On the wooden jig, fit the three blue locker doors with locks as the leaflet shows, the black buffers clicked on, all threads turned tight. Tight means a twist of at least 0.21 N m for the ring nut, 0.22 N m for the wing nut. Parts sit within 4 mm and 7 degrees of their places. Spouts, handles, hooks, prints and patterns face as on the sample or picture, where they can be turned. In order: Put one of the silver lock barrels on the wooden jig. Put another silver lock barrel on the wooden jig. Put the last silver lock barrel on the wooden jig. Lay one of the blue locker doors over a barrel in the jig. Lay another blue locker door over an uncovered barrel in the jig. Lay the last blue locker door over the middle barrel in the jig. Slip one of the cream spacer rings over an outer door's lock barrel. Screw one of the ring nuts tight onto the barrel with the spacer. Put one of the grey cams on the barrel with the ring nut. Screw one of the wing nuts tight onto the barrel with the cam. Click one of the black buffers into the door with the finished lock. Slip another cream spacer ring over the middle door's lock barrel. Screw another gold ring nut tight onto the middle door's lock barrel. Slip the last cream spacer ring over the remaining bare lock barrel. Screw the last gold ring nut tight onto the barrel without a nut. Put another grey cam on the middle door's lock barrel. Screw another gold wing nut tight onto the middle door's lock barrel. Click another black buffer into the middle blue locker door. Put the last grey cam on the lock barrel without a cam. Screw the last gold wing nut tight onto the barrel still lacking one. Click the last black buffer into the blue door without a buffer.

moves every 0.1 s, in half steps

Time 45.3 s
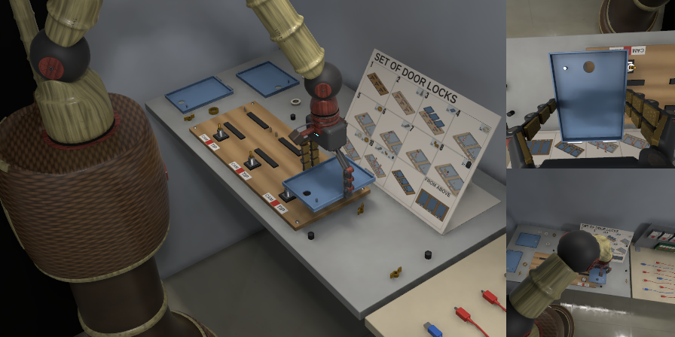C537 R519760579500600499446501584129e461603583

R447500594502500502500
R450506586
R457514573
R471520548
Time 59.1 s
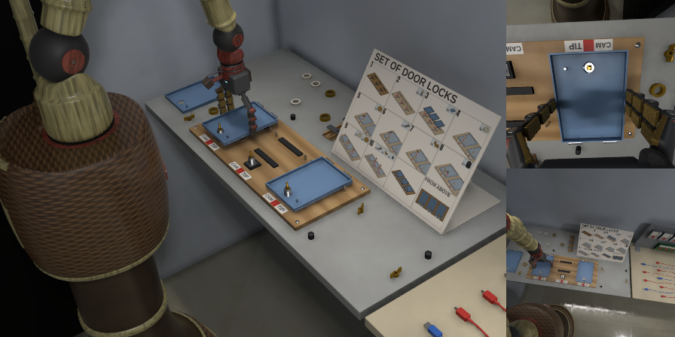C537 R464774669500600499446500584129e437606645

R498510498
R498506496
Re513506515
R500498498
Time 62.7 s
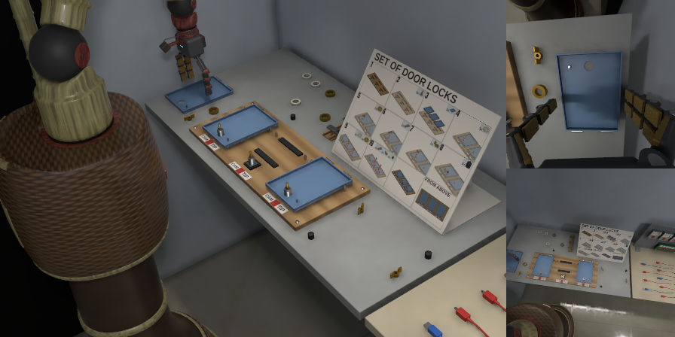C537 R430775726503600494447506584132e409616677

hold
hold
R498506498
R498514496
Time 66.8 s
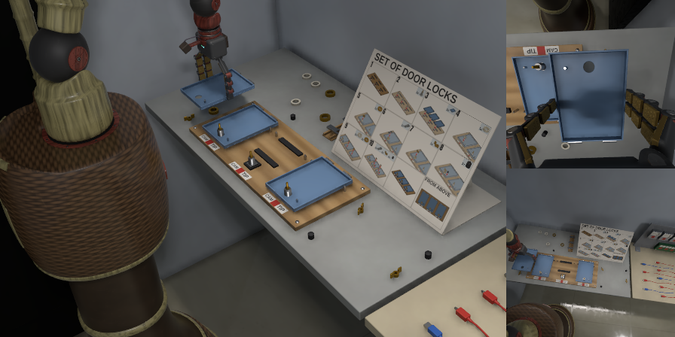C537 R450759692499600500447499584129e422597652

R561496399
R561498399
R561496399
R559496398
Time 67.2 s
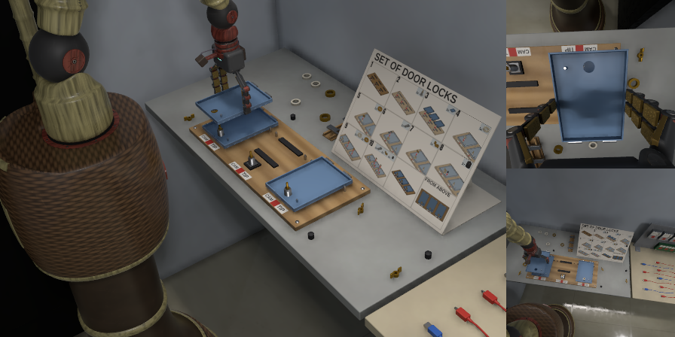C537 R463759672499600500446499584129e431595640

R561496397
R561498397
R561498399
R561500399
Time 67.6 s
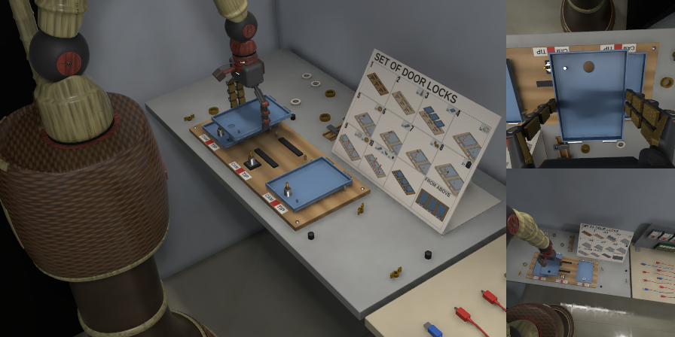C537 R475759651499600501446499584129e439594628

R555506406
R548514416
R534520443498502498500
R518520469
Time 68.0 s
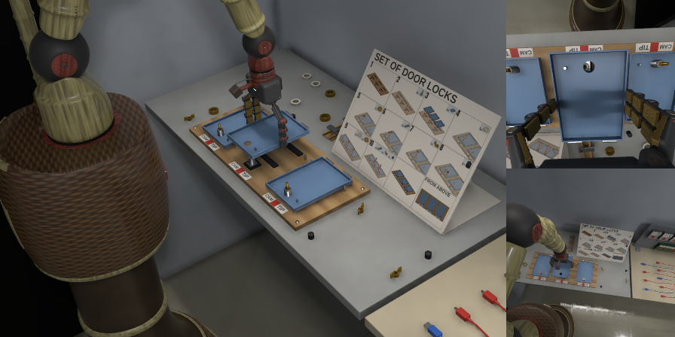C537 R485763634499600500447499585129e447597618

R507512489
hold
Re516500503
R498496496
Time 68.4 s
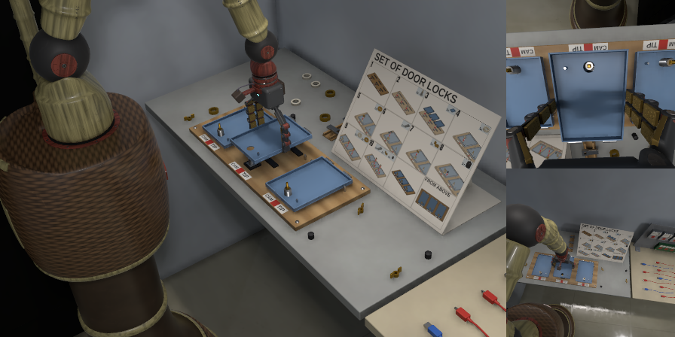C537 R486765633500600500447500585129e448599618

hold
R500498498
R500506498
R498516498
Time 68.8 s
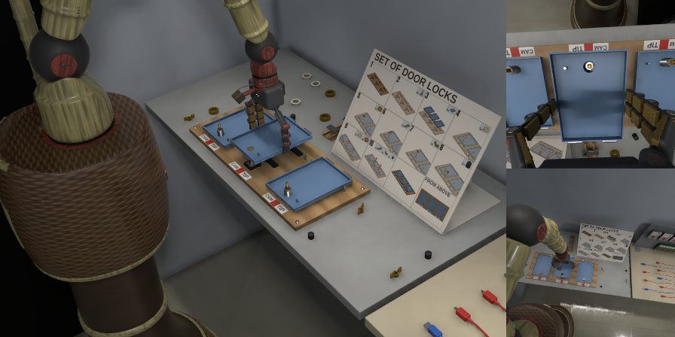C537 R487766633499600500447500585129e449599619

R498522498
R498520498
R498518496
R498512496
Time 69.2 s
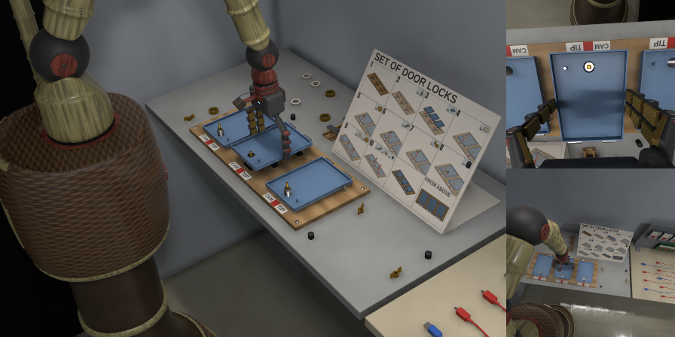C537 R486771633499600499447500585129e452603620

R500512498
R500514498
R498516498
R498512498
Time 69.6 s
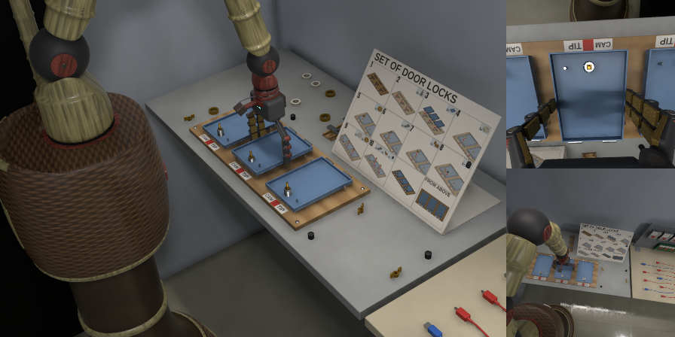C537 R486775633499600499447500585129e454606620

R498508498
R500506498
hold
hold
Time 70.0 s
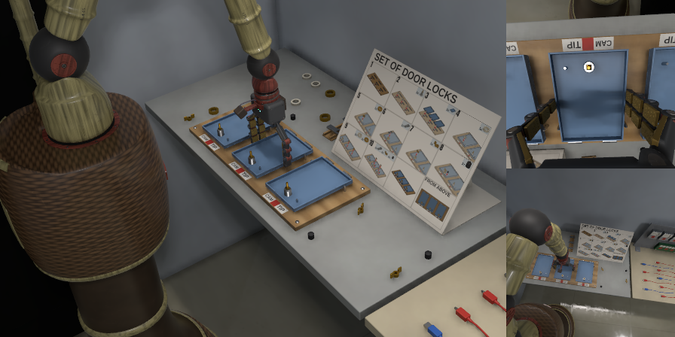C537 R486776633499600500447500585129e455608621

R498500498502500500510
hold
hold
hold
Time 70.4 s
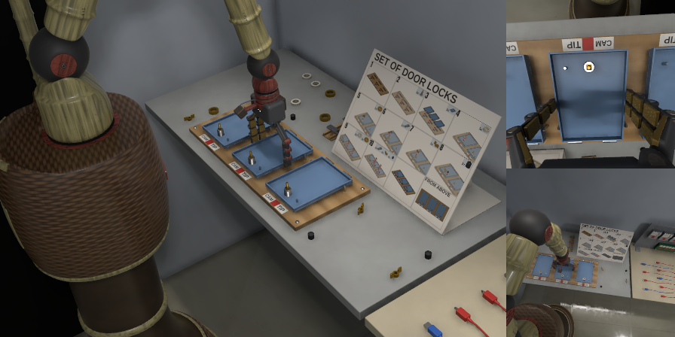C537 R486776633499600500447500585129e455608621

hold
hold
hold
hold
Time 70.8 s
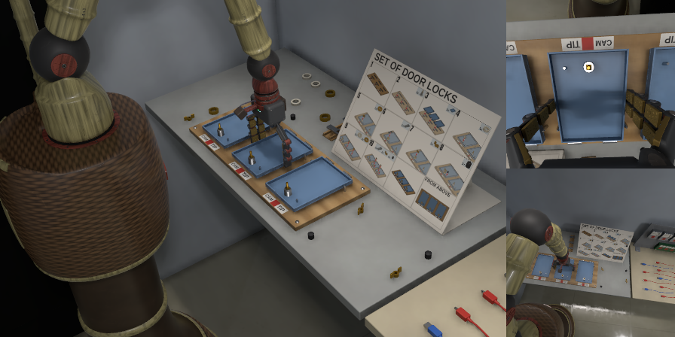C537 R486777633500600500447500585132e455608620

hold
R500484498500500500460
R500466498500500500460
R500438504500500500460
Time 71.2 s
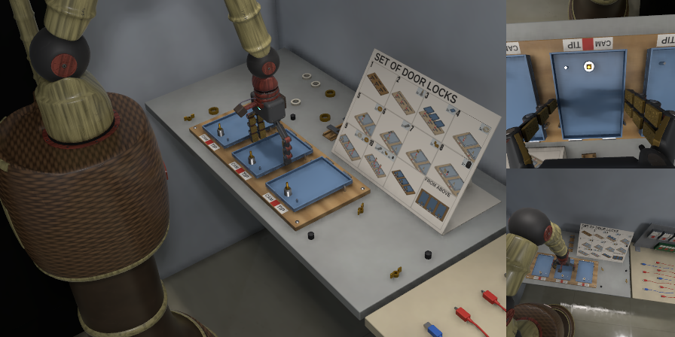C537 R487774633500600500447500585132e453606620

R501416514
R511410539
R517420565500502502500
R524446588500504502460
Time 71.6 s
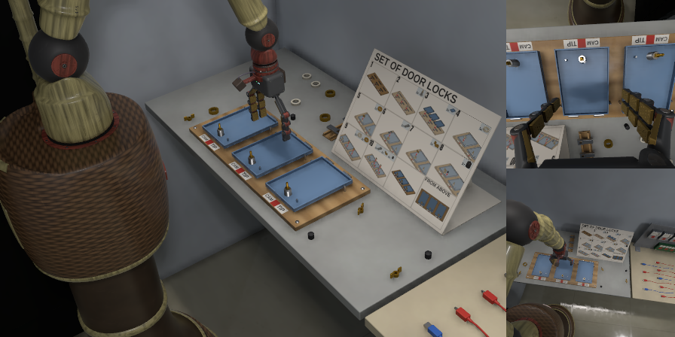C537 R488757641500600500448500585118e445595621

R530470604500506500460
R530490608500506500460
R530494608500506500460
R528496606502506500460
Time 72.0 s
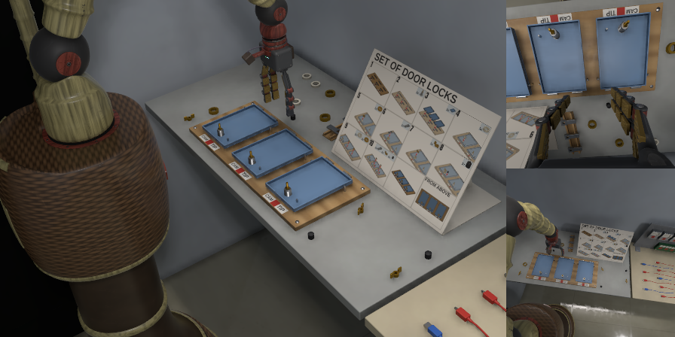C537 R494754661500600499451501587087e445598632

R528494608502506500461
R526496606502506500500
R528496608502508500500
R528496608502508500500
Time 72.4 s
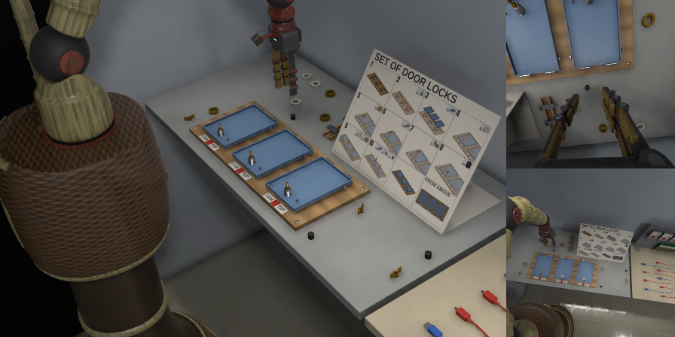C537 R501754687499600499456501590046e446605644

R530496608502506500500
R530496606502506500500
R528496606504508498500
R528496606504508498500
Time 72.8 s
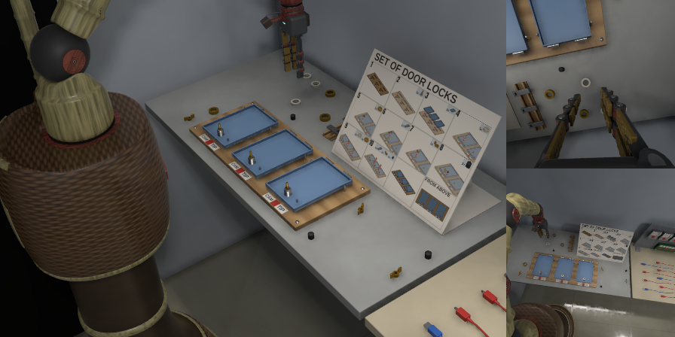C537 R508754710499600499461501592043e448616655

R528500606502506500500
R527516602502506500500
R525536594
R517558571502504498500
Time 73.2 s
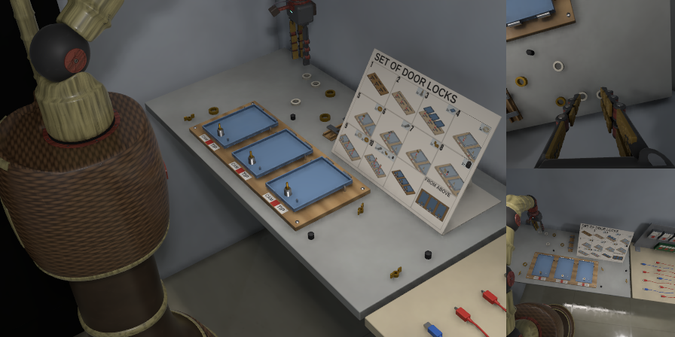C537 R514758732499600499464501593043e451635666

R511570545
R505560520
R502538504
R500514496
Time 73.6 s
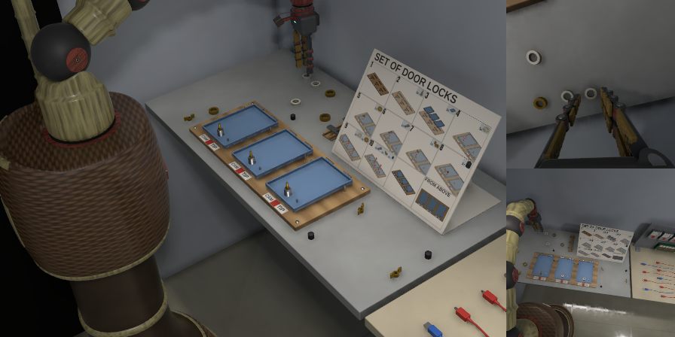C537 R516770739499600499466501594043e452650671

hold
R498496496502500500500
hold
hold
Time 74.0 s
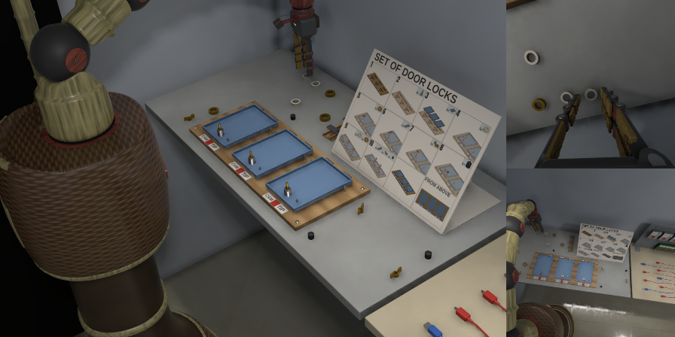C537 R515771739500600500466500594043e452651671

R498506498
R498516498
R496520498
R498516498
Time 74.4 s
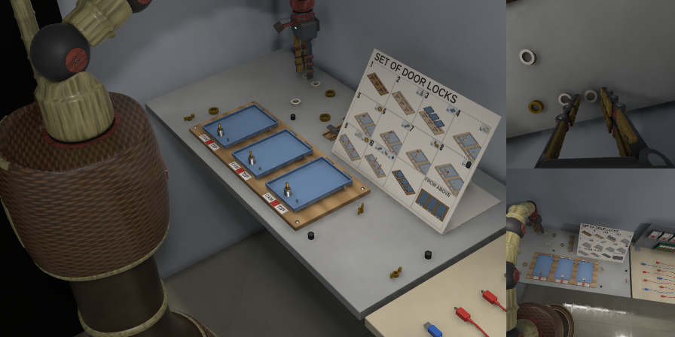C537 R515775739499600500466500594043e453654671

R498508498
R498504496
hold
hold
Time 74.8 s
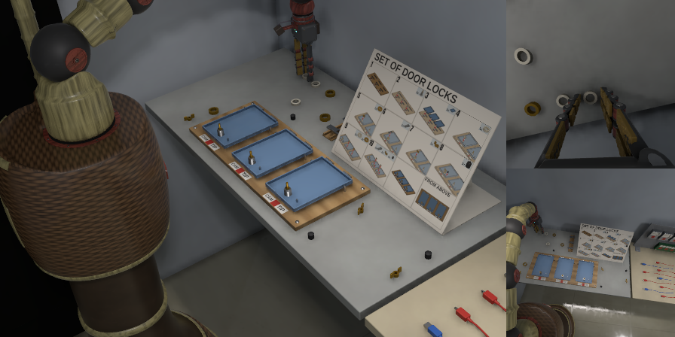C537 R515777739499600500466500594043e453655671

R498496496500500500460
R498496496500500500460
R498496496500500500460
hold
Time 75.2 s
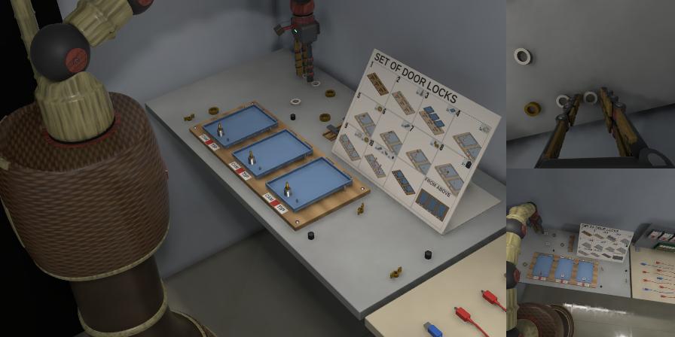C537 R515777739499600500466500594043e453655671

hold
R498496496500500500460
hold
hold
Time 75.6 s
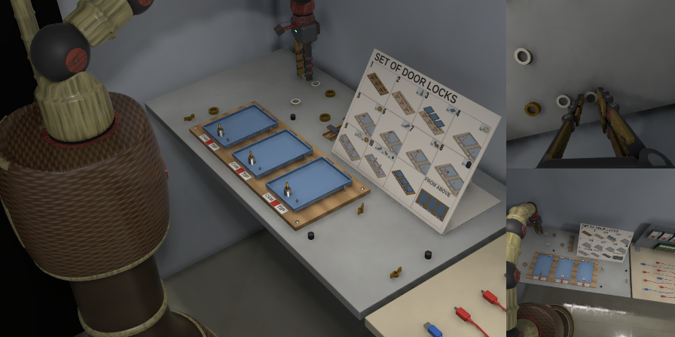C537 R515777739499600499466500594028e453656671

hold
hold
hold
hold
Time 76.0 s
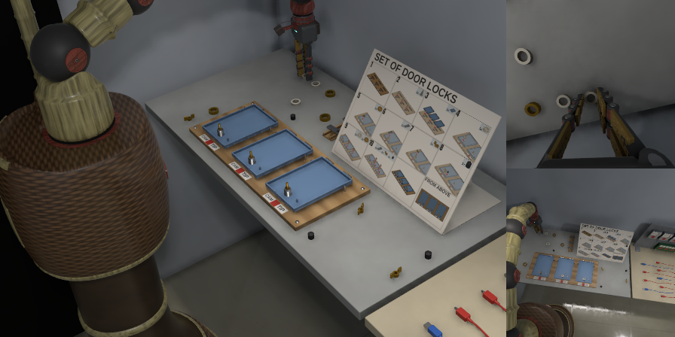C537 R516777739499600499466500594027e453656671

hold
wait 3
R496494496
hold
hold
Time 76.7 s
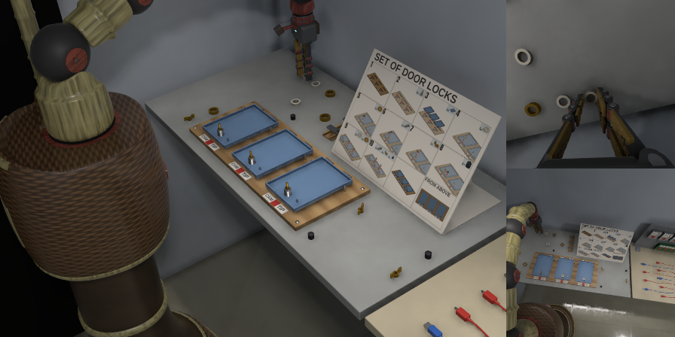C537 R515777739499600499466500594027e453655671

hold
R498482496
R498466494
R493436490
R485416483
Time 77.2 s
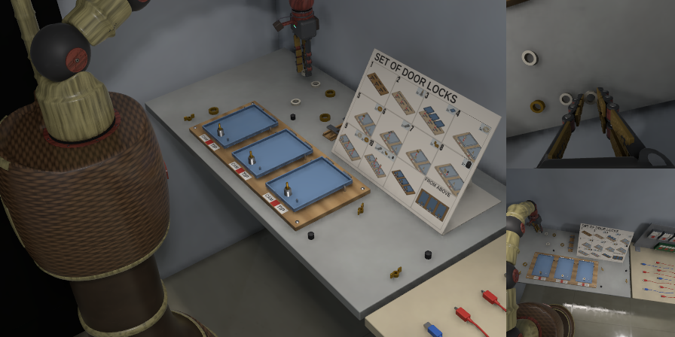C537 R515771738499600500466500594027e452649670

R469408464
R454422441500500500500
R440446424
R432470415498502502500
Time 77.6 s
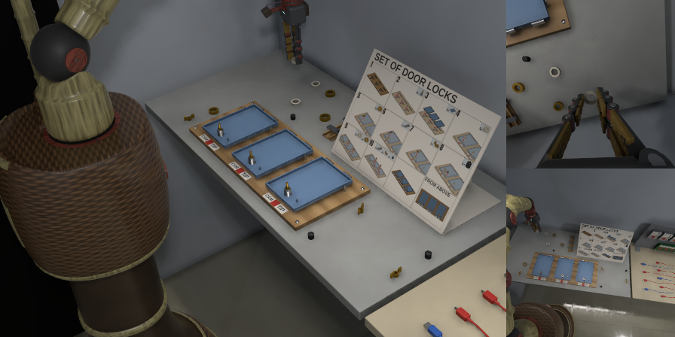C537 R506756728501600501466499594027e447625664

R425488411498502502500
R426496413
R425498411
R427498409498502502500
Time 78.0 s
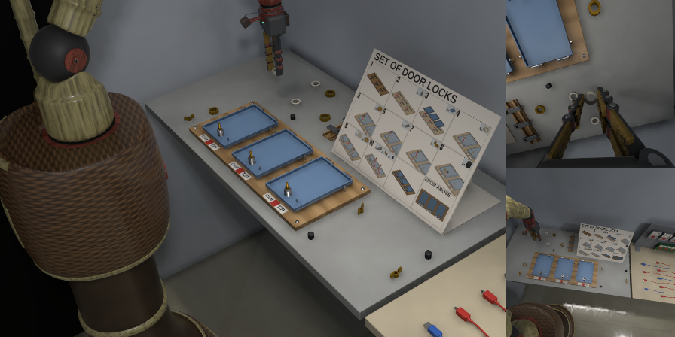C537 R491755710500600501466500594027e440610656

R427496409
R427496411
R427496411
R427498411
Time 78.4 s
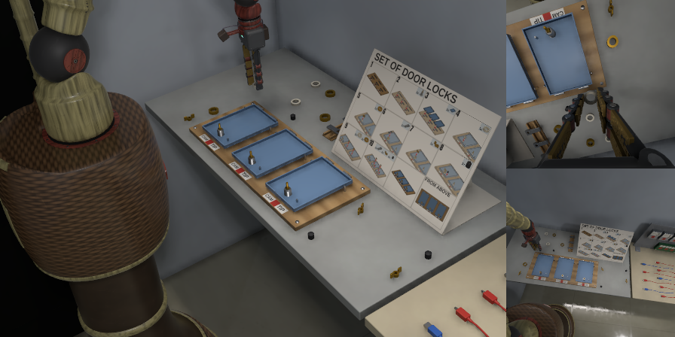C537 R476754692500600500467500594027e433599647

R427498411498502500500
R427498411
R427500411
R428508413
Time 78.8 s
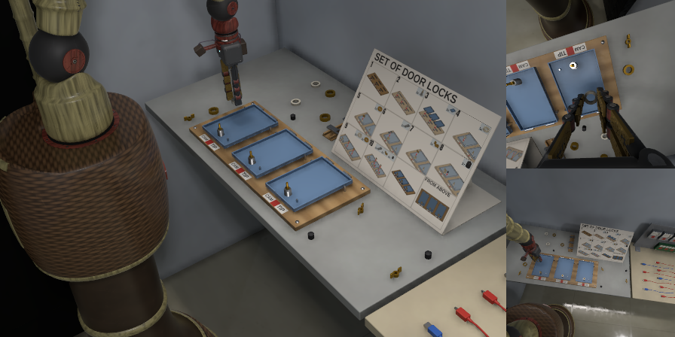C537 R461755673500600500468500595027e427592639

R436522422
R447534436
R467536460500502502500
R487530483
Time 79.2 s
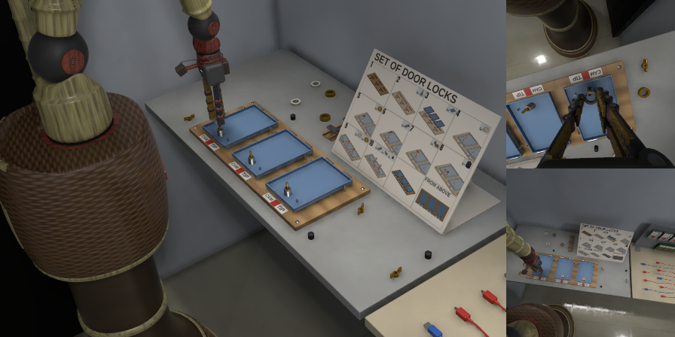C537 R450761660500600500468500595027e426592637

R496516494500500500500
hold
hold
hold
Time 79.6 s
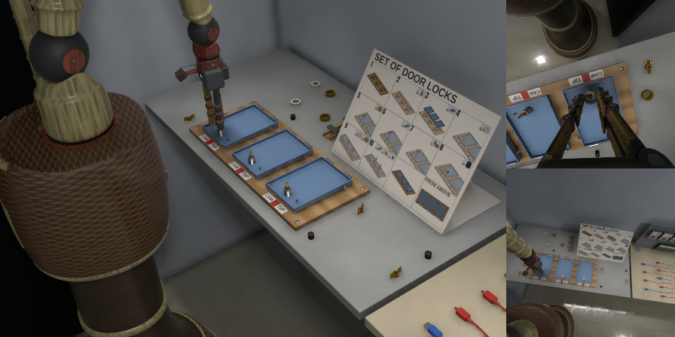C537 R450763660500600500468500595027e427594638

R500504496
R502512496
R500514498
R500510500
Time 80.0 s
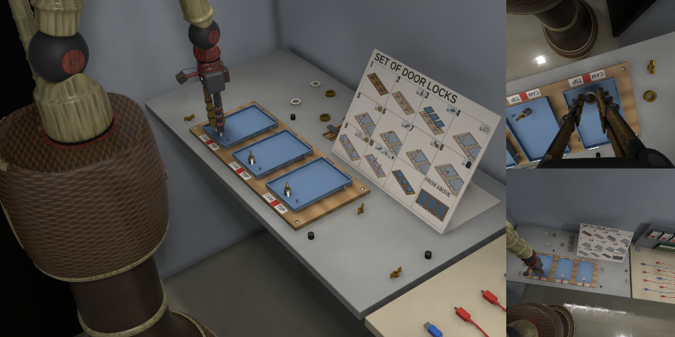C537 R450766660500600500469500595027e428596639

R498512498
R498516496
R498516496
R500512498
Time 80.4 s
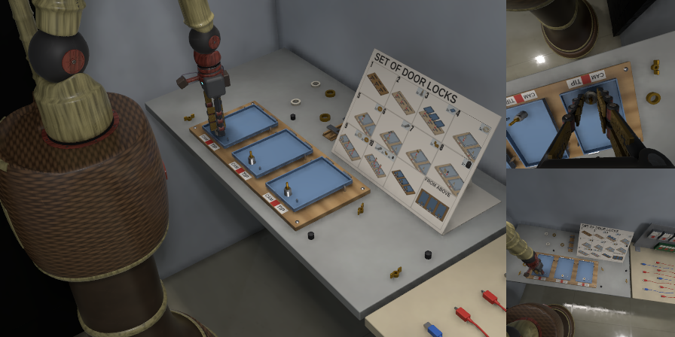C537 R450769660500600500468500595027e430599641

R500506498
R498504498
hold
hold
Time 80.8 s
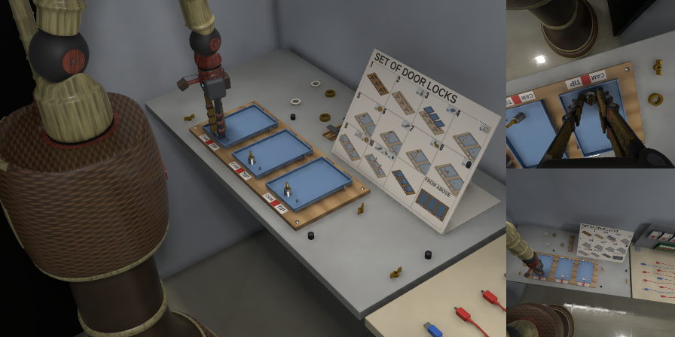C537 R450771660500600500468500595027e431600641

R500498498500500500510
hold
hold
hold
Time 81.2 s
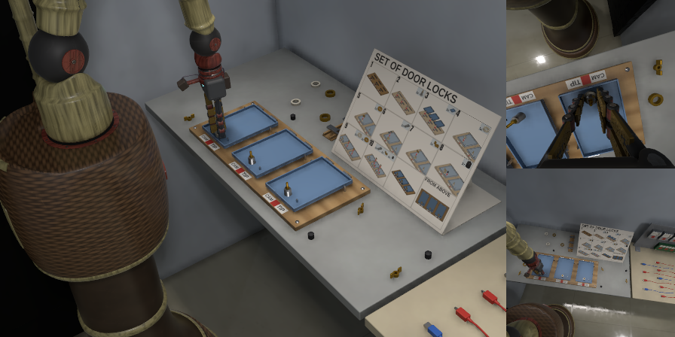C537 R450771660500600500468500595027e431600641

hold
R498498498
hold
hold
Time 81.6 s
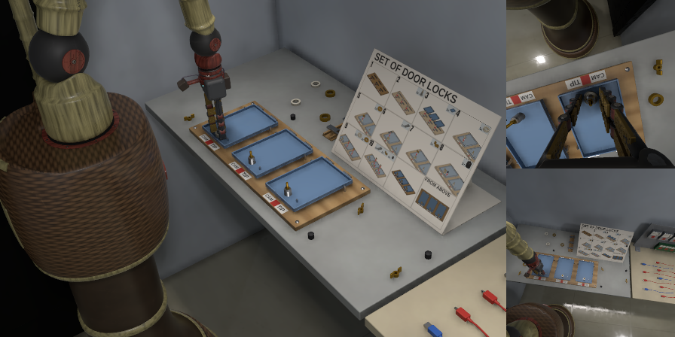C537 R450771660500600500468500595037e431600641

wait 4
R500498498
hold
hold
R500484498
R500466500500500500508
R498438504
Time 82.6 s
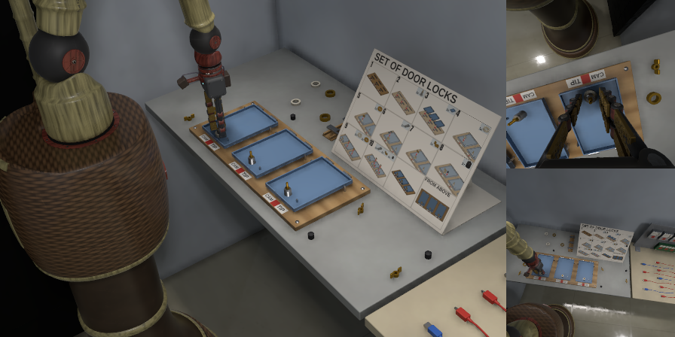C537 R450769660500600500468500595037e430598640

R495420514500494500500
R487428547500470500500
R482450582500444500500
R478476606498420500500
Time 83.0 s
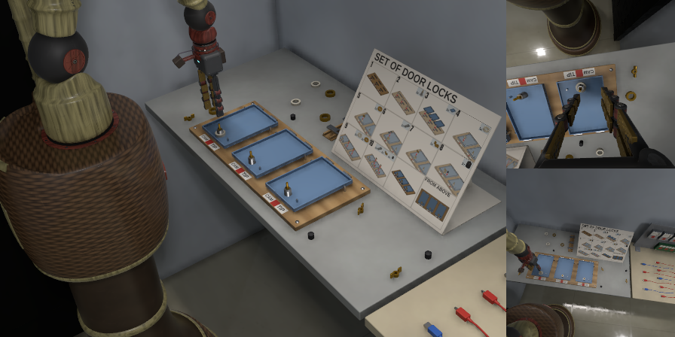C537 R448755669500600500450500587045e421589639

R478494612500404500500
R478516608500398502500
R479534598500400502500
R483556573502412502500
